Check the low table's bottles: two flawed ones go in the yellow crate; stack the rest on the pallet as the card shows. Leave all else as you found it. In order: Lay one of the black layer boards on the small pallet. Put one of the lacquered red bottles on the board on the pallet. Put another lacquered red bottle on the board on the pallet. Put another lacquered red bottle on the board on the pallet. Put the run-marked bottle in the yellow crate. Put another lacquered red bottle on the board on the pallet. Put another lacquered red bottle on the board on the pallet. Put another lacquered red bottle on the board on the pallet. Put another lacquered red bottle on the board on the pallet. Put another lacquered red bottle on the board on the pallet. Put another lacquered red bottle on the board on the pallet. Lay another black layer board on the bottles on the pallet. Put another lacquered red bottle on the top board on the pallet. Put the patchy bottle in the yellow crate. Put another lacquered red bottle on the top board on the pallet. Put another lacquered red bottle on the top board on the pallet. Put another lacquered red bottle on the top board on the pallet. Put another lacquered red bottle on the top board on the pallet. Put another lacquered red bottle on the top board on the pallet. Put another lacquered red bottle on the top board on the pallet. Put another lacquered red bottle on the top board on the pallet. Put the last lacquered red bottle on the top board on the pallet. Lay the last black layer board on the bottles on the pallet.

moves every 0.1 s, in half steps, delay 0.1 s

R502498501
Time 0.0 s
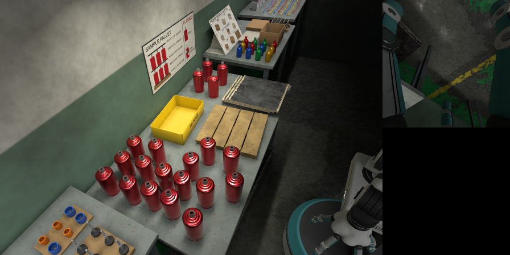C543 R604704324500600500445500416158t500410647i585472647m553573647r447573647l415472647e676603385

Ri502499499l498499499
Ri510497495l490497495
Ri519494489l481494489
Ri518494489l482494489
Ri516495489l484495489
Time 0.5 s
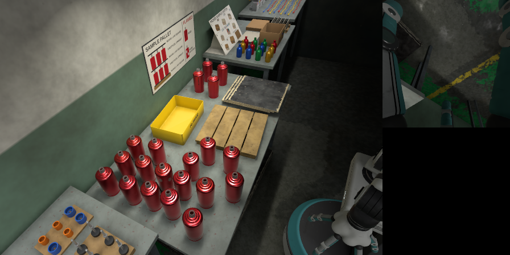C543 R604704324500600500445500416158t500410647i601467638m553573647r447573647l399467638e676603385

Ri512496491l488496491
Ri507498494l493498494
Ri504499496l496499496
hold
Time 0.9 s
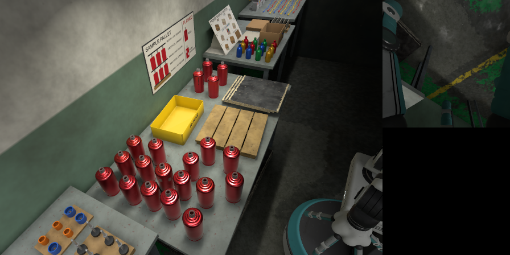C543 R604704324500600500445500416158t500410647i611464630m553573647r447573647l389464630e676603385

R501494503
R501484503e498484499
R502468501e497466498
R502456501e498456499
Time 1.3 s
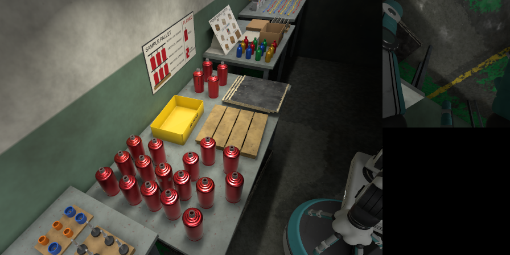C543 R604700324500600500445500416158t500410647i612464629m553573647r447573647l388464629e676600386

R502446501e500458500
R499446502e502458501
R499456502e498458499
R502460501e497458498
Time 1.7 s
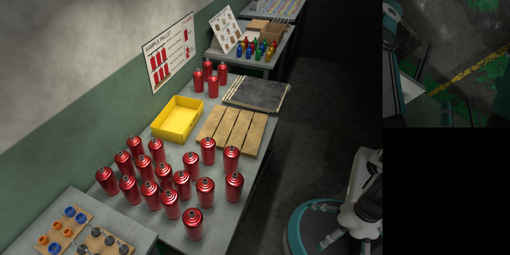C543 R604688324500600500445500416158t500410647i612464629m553573647r447573647l388464629e677590386

R502458501e498458499
R502458501e498458499
R501458503e498458499
R501460503e497458498
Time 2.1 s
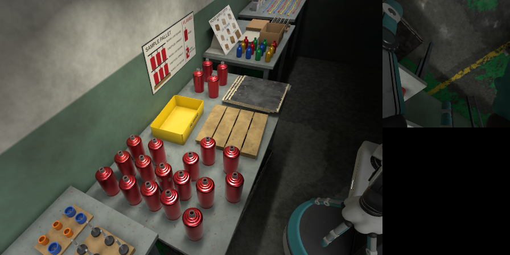C543 R604679324500600500445500416158t500410647i612464629m553573647r447573647l388464629e677581386

R502470501e495460497
R502486501e495476497
hold
hold
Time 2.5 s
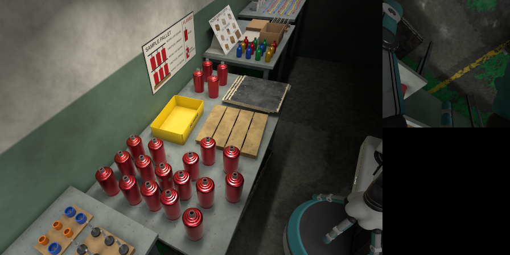C543 R604677324500600500445500416158t500410647i612464629m553573647r447573647l388464629e676576385

hold
hold
R493498526501506498500t500501500m499499500r501499500
R482502555503512495500t500505500m497496500r503496500
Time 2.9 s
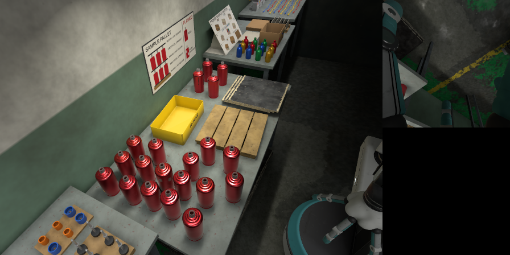C543 R603677327501600501443501418158t500411647i612464629m552572647r448572647l388464629e676576386

R475504581506518494500
R471504598506524494500t500505500m498496500r502496500
R470504607506526494500t500503500m498497500r502497500
R471504609504526493500t500503500m498497500r502497500
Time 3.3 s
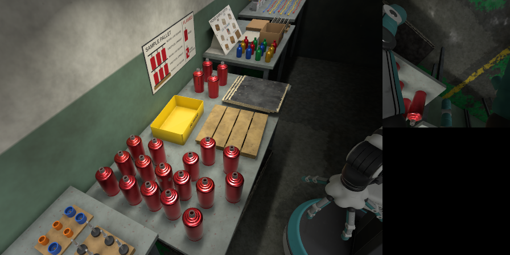C543 R598678345506600503431507428151t500417647i612464629m549567647r451567647l388464629e677576388

R472502608503528495500t500501500m499499500r501499500
R475500610504530498500t500511502i499500502m494492502r506492502l501500502
R478500609503530499500t500501500i501500500m499500500r500500499l499500500
R480500610503530499500t500505501i499500501m497496501r503496501l501500501
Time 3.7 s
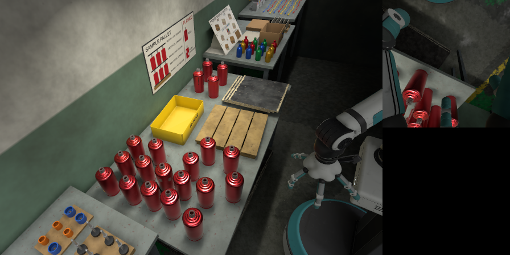C543 R591679372510600502416509447139t500423648i613463629m545563648r454563648l387463629e677576390

R481500611502530501500t500495499i499500500m502503499r498503499l501500500
R481498611501530503500t500497499i499500500l501500500
R484498611501530503500i501500499l499500499
R486496612502528504500
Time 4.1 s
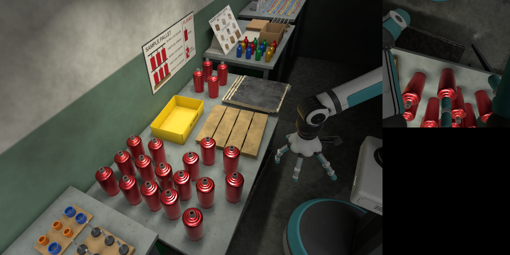C543 R588679393509600500407509464144t500419647i612464629m547565647r453565647l388464629e675576391

R487496610503528507500
R490496610502528508500
R492496609502528508500
R493494604502524508500
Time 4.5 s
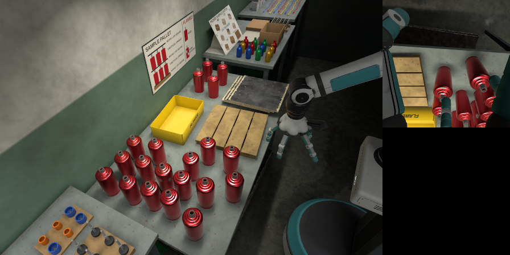C543 R585678419504600498401503487145t500419647i613464629m547565647r453565647l387464629e673576394

R495494582503518507500
R498496558503514507500
R500498531
hold
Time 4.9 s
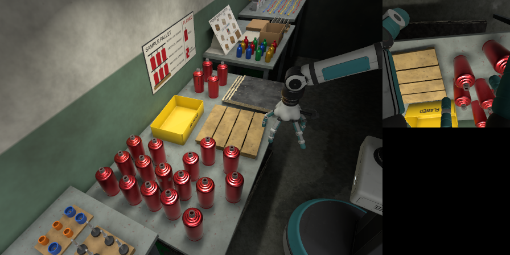C543 R584678429500600499400500495145t500419647i613464629m547565647r453565647l387464629e671576396

hold
hold
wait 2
R504496500
hold
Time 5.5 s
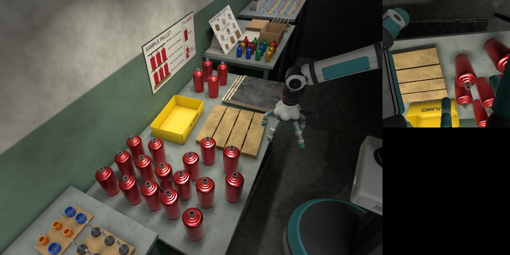C543 R584678429500600500400500495145t500419647i613464629m547565647r453565647l387464629e672576396

hold
R503498502
hold
B501499501
B505492504
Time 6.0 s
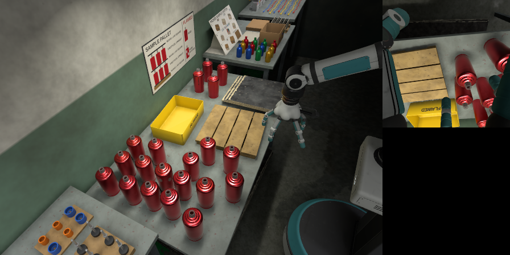C543 R584677429500600500400500495145t500419647i613464629m547565647r453565647l387464629e672576396

B512480511
B520467518
B525459522
B526457523
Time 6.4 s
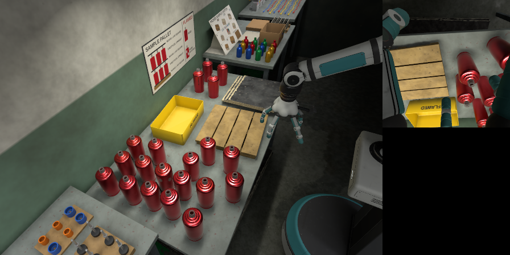C543 R582677441500600499401500489145t500419647i613464629m547565647r453565647l387464629e672576409

B524463521
B517473515
B508487508
hold
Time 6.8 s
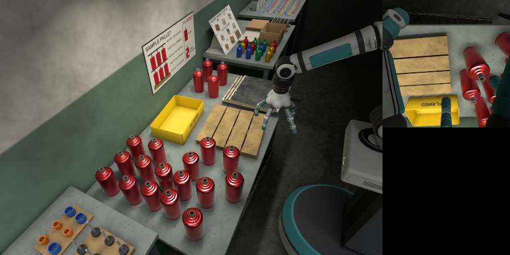C543 R580678449500600499401500486145t500419647i613464629m547565647r453565647l387464629e671576422

hold
hold
hold
hold
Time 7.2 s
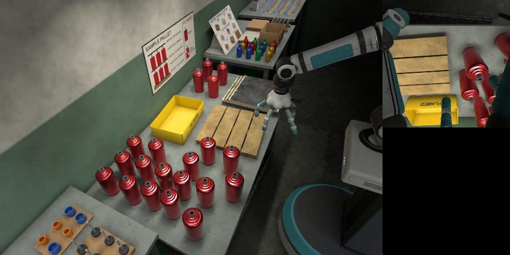C543 R580677447500600500401500485145t500419647i613464629m547565647r453565647l387464629e671576422

hold
hold
R504508517493518500500t500502500
R505518537485536502500t500506500m498497500r502497500
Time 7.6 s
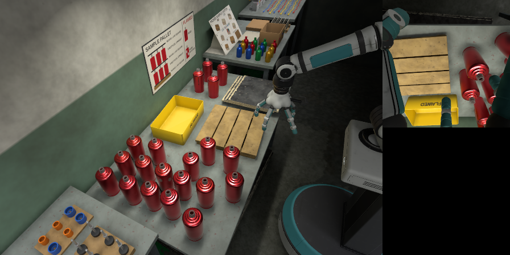C543 R580678448500600498400500491145t500419647i613464629m547565647r453565647l387464629e670576423

R508526558477552502500t500509500m496495500r504494500
R510530570472562503500t500510500m494492500r506492500
R513534577470568502500t500508500m494491500r506491500
R515534581470568502500t500506500m494491500r507491500
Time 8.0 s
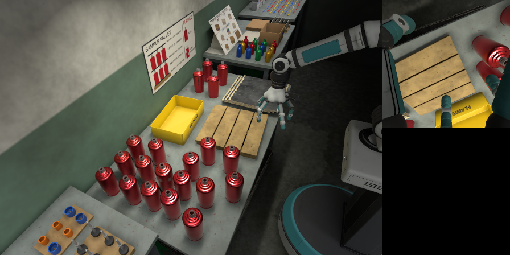C543 R582686464492597477409502541122t500431647i613464629m541556647r459556647l387464629e664578429

R520532584469568504500t500504500m494491500r506491500
R524530586471568505500t500505500m498497500r503497500
R530532588472568503500t500506500m498497500r503497500
R533532590472568503500t500499500m498498499r502497499
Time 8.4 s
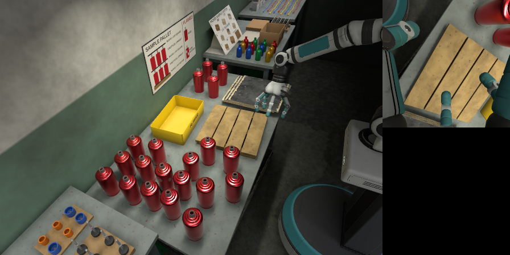C543 R586693483473589464440514579109t500437647i613464629m537551647r464550647l387464629e661581441

R537532590471568505500t500510500i497501503m491488499r509488499l503501503
R540532590471568505500t500499500i500499500m499499500r500499500l500499500
R547532589471568505500t500502500m501501500
R552532590471568508500t500500499i501499499m503503500r497504500l499499499
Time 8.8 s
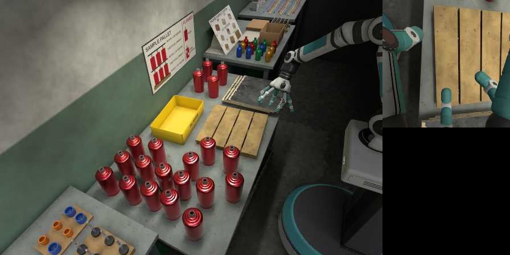C543 R593699500454581463479531593101t500439647i612463629m534546647r466546647l388463629e662585454

R557532589471568508500t500501500m502502500r498503500
R561534586471568508500
R566534582470568510500
R570534580469568511500
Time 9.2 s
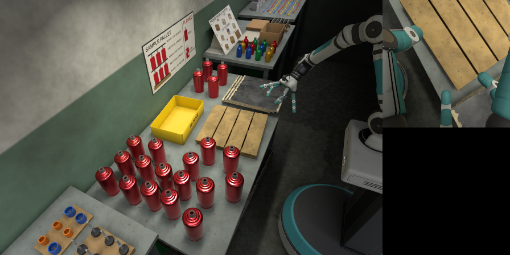C543 R606706520433570475523552582104t500440647i613463629m535548647r465548647l387463629e668590466

R575534576469566511500
R579536574470566514500
R582536569470566514500
R587538565469566516500
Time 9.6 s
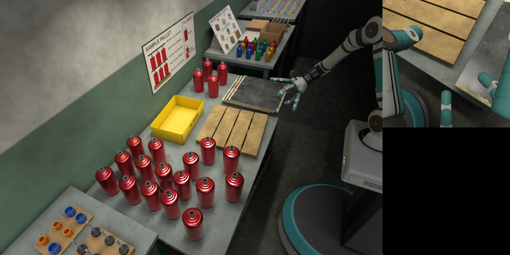C543 R624715539418557500552574542104t500440647i613463629m535548647r465549647l387463629e678597476

R588540559470566517500
R592542553470566517500
R591542546469564518500
R587540541471560519500
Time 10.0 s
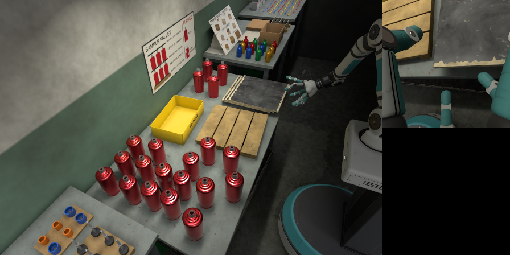C543 R644724551417549528550586497104t500440647i613463629m535548647r465549647l387463629e689604483

R572534529479550515500
R550524518485536509500
R525512506492518505500
hold
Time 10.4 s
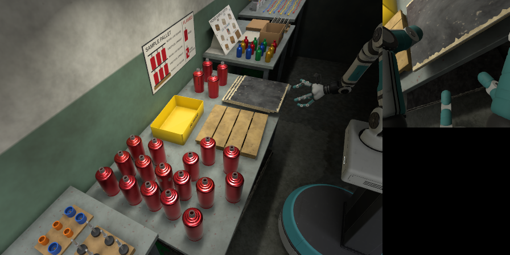C543 R654729556422547541541588478104t500440647i613463629m535548647r465549647l387463629e695608486

hold
hold
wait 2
R497496498
R495496497
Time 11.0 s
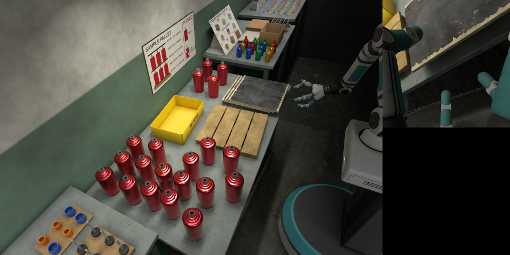C543 R653728555422547541542588478104t500440647i613463629m535548647r465549647l387463629e694607486

R498498496
hold
hold
R497506505t500501500m499500500r501499500
R494514513502502501500t500504500m497497500r503496500
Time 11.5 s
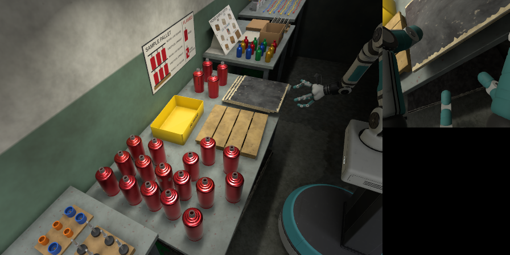C543 R653729555422547541542588478104t500440647i613463629m535548647r465549647l387463629e694608486

R492518516t500508500m495494500r505494500
R492516516t500510500m494491500r506492500
R494516517499500502500t500511500m493490500r507491500
R495516516t500511500m493490500r507490500
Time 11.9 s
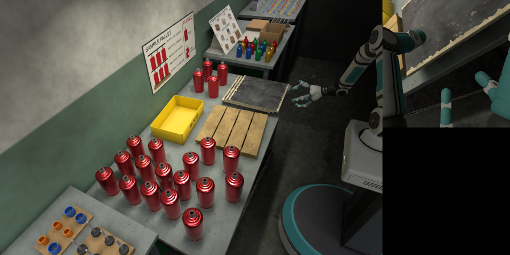C543 R651733559422546542541589478088t500449647i613463629m530542647r470542647l387463629e694612490

R495518516502500501500t500511500m493490500r507490500
R494516517t500512500m493490500r507490500
R493518515t500512500m493490500r507490500
R493516515t500511500m493490500r507490500
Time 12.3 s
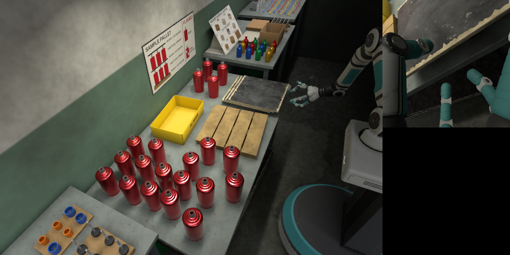C543 R650737563421545542540589479059t500463647i613463629m522531647r478531647l387463629e693617493

R493516515t500503500m497496500r503495500
R492516516502500501500t500510496i498501502m495493497r505493497l502501502
R492516516t500502500i500501500m499498500r501498500l500501500
R489514517501500503500t500504500m498497500r502497500
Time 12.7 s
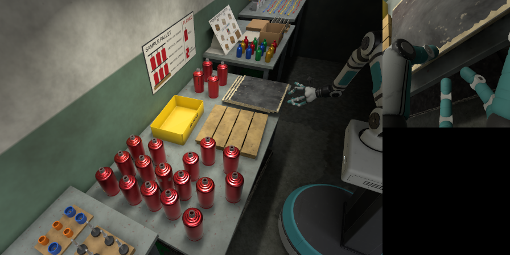C543 R648741567421545542540589479039t500473645i612463630m516522646r483523646l388463630e692622496

R485512516t500507497i498501501m495493497r505493497l502501501
R480510516502500501500t500500501i501500499m499500500r501500500l499500499
R476506516502500501500t500502499m499498499r501498499
R474502514502500501500t500507497i499500501m496495497r504495497l501500501
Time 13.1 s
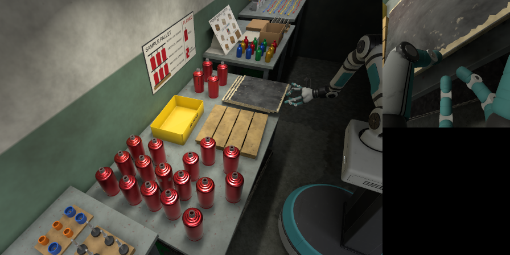C543 R645744571420544542539590479031t500477645i611464630m514519645r486519645l389464630e690626499

R474500514t500501500i501499500m500500501r500500501l499499500
R476500511501500503500t500504499i497500502m498497499r502497499l503500502
R485498505t500494503i501499499m503504503r497504503l499499499
R494498501i501500499l499500499
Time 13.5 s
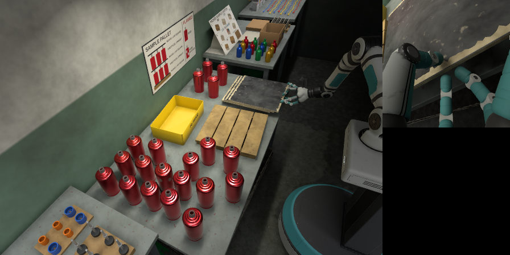C543 R639744574420542542537591480026t500480644i610464631m513517645r487517645l390464631e687628500

Rt500495502
hold
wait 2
R502498497
hold
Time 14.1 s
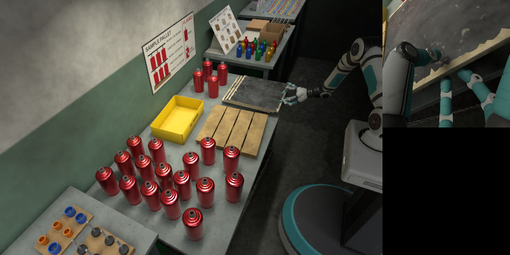C543 R639744574420542542537591480034t500475646i613463629m515520647r485520647l387463629e687628500

hold
R501496498
hold
hold
R496498502t500503500m498497500r502497500
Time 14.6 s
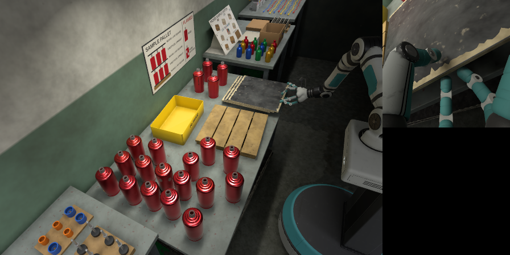C543 R639744574420542542537591480034t500475646i613463629m515520647r485520647l387463629e687628500

R492498505t500505500m497496500r503496500
R492498502m497496500r503496500
Rt500505500m497496500r503496500
R498498499t500504500m497496500r503496500
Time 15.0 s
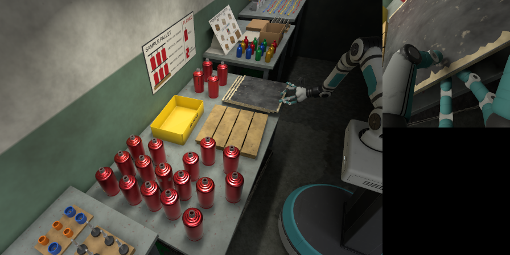C543 R638744575420542542537591480025t500479646i613463629m512517647r488517647l387463629e686628500

Rt500504500m497495500r503496500
R498498499t500505500m496495500r503495500
Rt500505500m496495499r504495499
Rt500505500m500499499r500499499
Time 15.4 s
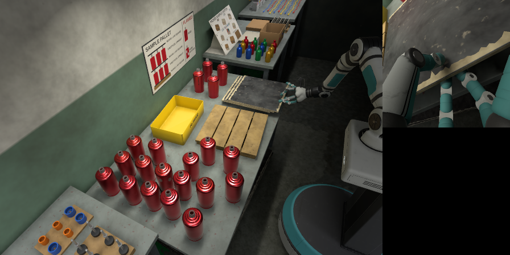C543 R638744575420542542537591480014t500486647i613463629m509513648r491513648l387463629e686628500

Rt500505500r500500499
R500496500t500505500
Rt500505497i499500501m495493497r505493497l501500501
Rt500515489i497501503m488483489r511483489l503501503
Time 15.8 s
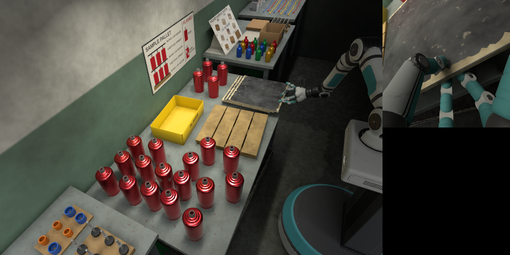C543 R638744575420542542537591480013t500490647i613463629m509514647r491514647l387463629e686628500

Rt500525479i495502505m483475480r517476480l505502505
Rt500527477i494502505m483475479r517475479l506502505
Rt500526479i494502505l506502505
Ri494502505m485475479r515475480l506502505
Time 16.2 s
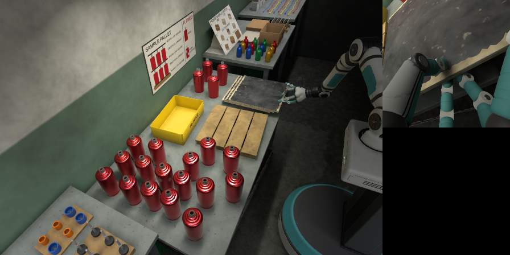C543 R637744575420542542537591480007t500492644i607465634m506512646r494512646l393465634e686629500

Ri494502505l506502505
Ri494502504l506502504
R502494497i494502504l506502504
R499478497t500524481i494502504l506502504
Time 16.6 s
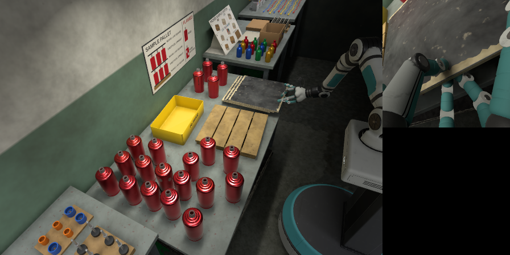C543 R637744575420542542537591480007t500492644i599468640m506512646r494512646l401468640e686629500

R498458499499500497500i494502504r514475479l506502504
R494442501499500494500
R494436501497500493500
R492434502497500493500
